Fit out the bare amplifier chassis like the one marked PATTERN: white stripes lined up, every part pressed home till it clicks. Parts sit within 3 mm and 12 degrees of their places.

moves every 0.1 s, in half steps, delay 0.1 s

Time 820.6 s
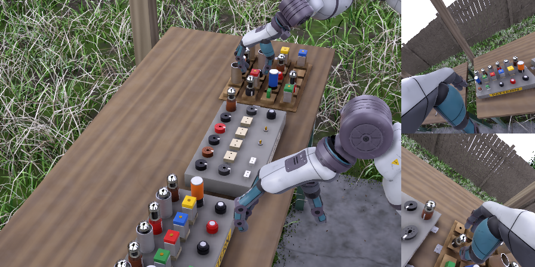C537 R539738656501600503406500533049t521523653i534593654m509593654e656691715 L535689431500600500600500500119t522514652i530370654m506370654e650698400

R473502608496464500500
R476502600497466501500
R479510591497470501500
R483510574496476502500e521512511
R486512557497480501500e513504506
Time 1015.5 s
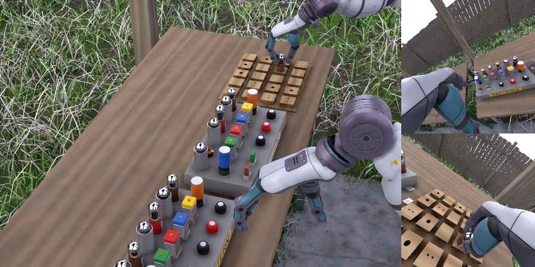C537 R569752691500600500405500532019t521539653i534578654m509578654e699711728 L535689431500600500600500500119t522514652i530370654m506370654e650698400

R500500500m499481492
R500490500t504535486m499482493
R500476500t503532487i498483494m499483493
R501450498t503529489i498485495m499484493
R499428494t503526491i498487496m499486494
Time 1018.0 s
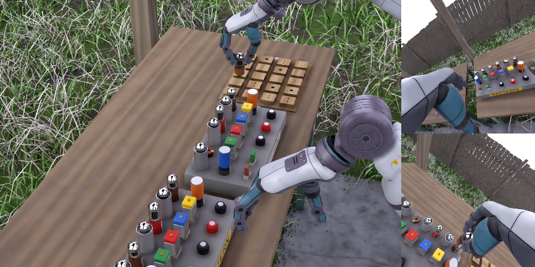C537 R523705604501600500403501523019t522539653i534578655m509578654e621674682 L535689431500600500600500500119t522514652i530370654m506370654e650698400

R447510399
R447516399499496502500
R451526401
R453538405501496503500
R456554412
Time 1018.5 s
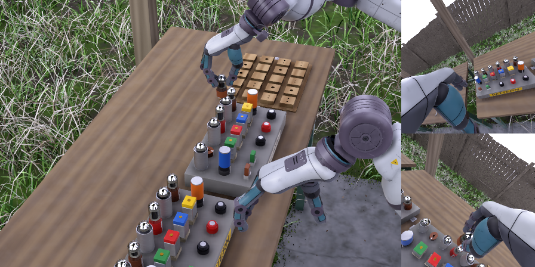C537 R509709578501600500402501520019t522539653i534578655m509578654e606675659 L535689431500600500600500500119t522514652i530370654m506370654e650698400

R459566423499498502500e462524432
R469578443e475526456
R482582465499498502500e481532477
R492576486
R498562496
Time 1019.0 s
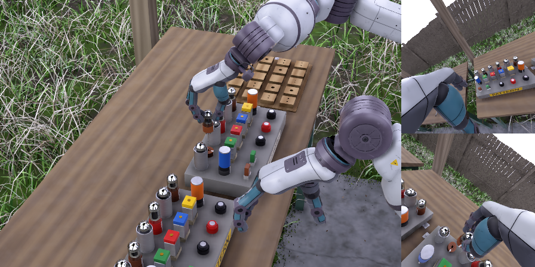C537 R501728563500600500402500518019t522539653i534578655m509578654e599682648 L535689431500600500600500500119t522514652i530370654m506370654e650698400

R502544501
R500530500
R500514500
hold
hold
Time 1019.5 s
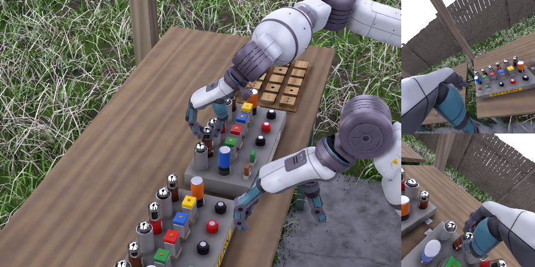C537 R501736562500600500402500518019t522539653i534578655m509578654e599686649 L535689431500600500600500500119t522514652i530370654m506370654e650698400

hold
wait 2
R502500501501500503500
R504502500501500506500
R504506500
R502512501
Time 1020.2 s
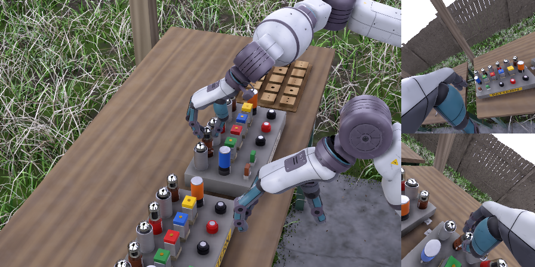C537 R501737563497600500402497518019t522539653i534578655m509578654e599686650 L535689431500600500600500500119t522514652i530370654m506370654e650698400

R500518500
R500520500
R500512500
Rt501522493i497489496
hold
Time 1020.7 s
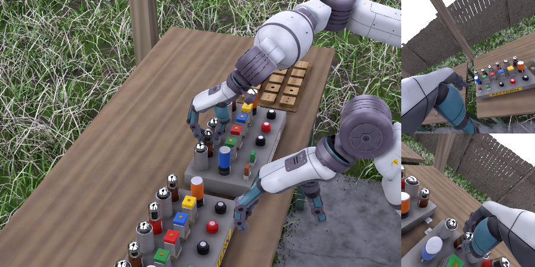C537 R501739563497600500402497518018t522539653i534578655m509578654e599687650 L535689431500600500600500500119t522514652i530370654m506370654e650698400

Rt502523492i498488496m500489496
R500510500t503529489i498485495m500486494
R500518500t504537484i497481493m499482492
R501526498t504538484i497480493m499481492
R499534497i497480492
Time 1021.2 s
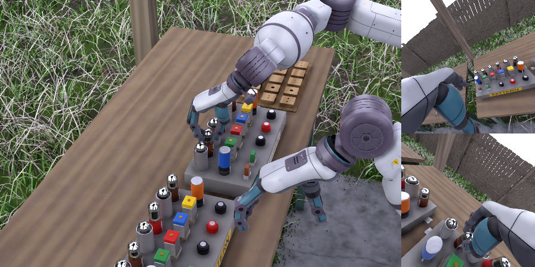C537 R501740563497600500402497518018t521540653i534578654m509578654e599687650 L535689431500600500600500500119t522514652i530370654m506370654e650698400

R501540498m499481491
R500544500t505538483i496481493
R498548499m498480491
R498540499
hold
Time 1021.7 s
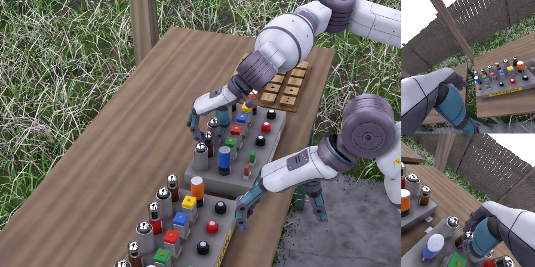C537 R501742562496600500402496518017t520541652i534578654m509579654e599689650 L536688431500600500600500500119t522514652i530370654m506370654e650698400

hold
R497518501
R497498501502500497500
R498494499
hold
hold
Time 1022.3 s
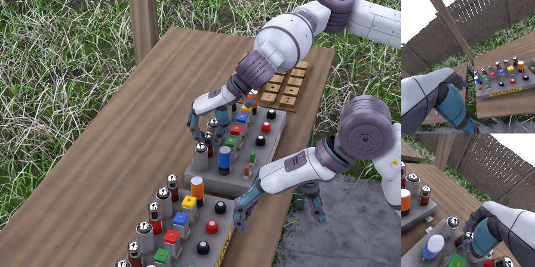C537 R501741562498600501402497518018t520540652i534578654m509578654e599688650 L535689431501600500600499500119t522514652i530370654m506370654e650698400

hold
R500498500t504529489i498485495m499485494
Rt501510497i499495498m500495498
R500500500t500499500i500501500m501500500
R500498500m500501500
R500486500i500501500
R500466500t500500499m500501500
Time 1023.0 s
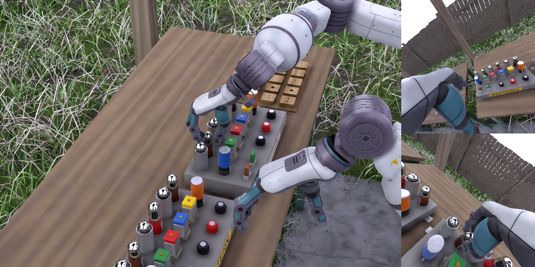C537 R501741562497600501402497518022t521537653i534580654m509580655e599687650 L535689431500600500600500500119t522514652i530370654m506370654e650698400

R502440501t500498500i499503500m500503500
R507420504t500493500i499507500m500507499
R525414520500502500500t501490500i500510500m500509499
R547422538501504498500t501488500i500511500m500510500
R564432556499506497500t501489500i500511500m500510500e539460562
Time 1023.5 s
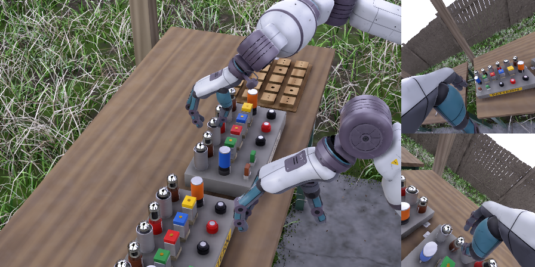C537 R505724565497600501402497519039t521529652i533589654m509589654e602679654 L535689431500600500600500500119t522514652i530370654m506370654e650698400

R573442561499508497500t500489500i500511500m500511500
R578452565499508497500t500489501i500511500m500511500
R580460564499508497500t500488500i500511500m500511500
R581464567499508497500t500489500i500511500m500511500
R581466567500508496500t500489500i500510500m500511500
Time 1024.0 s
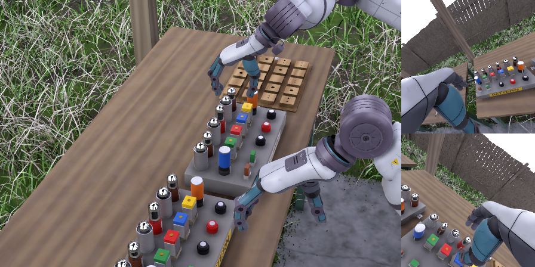C537 R524710581498600500403498526074t521512653i533607655m509606654e615673672 L535689431500600500600500500119t522514652i530370654m506370654e650698400

R577470562500506496500t500489500i500510500m500511500
R570476555500506496500t500489500i500510500m500510500e547486553
R559482546500506496500t500489500m500510500
R547486538t500489499i500509499m500511500
R533492527501504498500t500491499i500508499m500509500
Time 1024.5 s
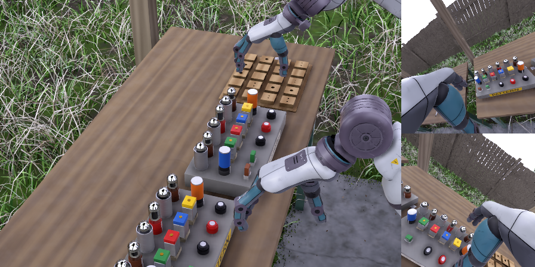C537 R543703595499600500405499531108t521494653i534622655m509623654e626670686 L535689431500600500600500500119t522514652i530370654m506370654e650698400

R522494518
R510498506i500503500
R503500502
hold
hold
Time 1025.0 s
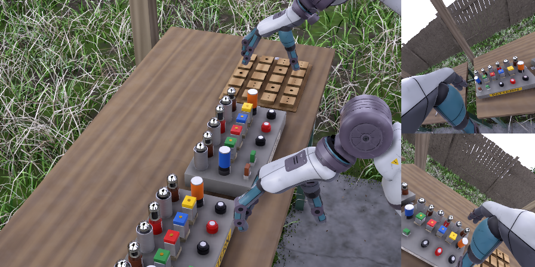C537 R547702598500600500405500532119t521487652i534630653m509630654e628670688 L535689431500600500600500500119t522514652i530370654m506370654e650698400

hold
hold
hold
hold
hold
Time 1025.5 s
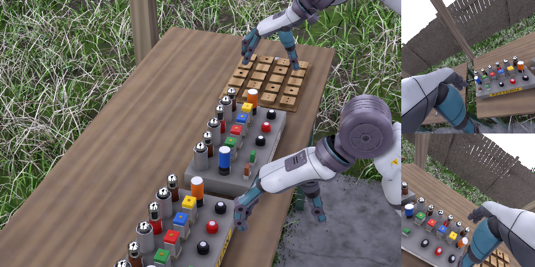C537 R547702598500600500405500532119t521487652i534630653m509630654e628670688 L535689431500600500600500500119t522514652i530370654m506370654e650698400

hold
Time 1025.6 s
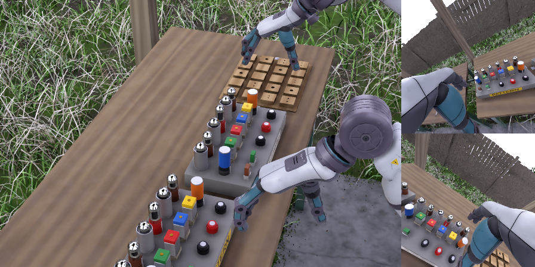C537 R547702598500600500405500532119t521487652i534630653m509630654e628670688 L535689431500600500600500500119t522514652i530370654m506370654e650698400

hold
hold
hold
hold
hold
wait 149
done
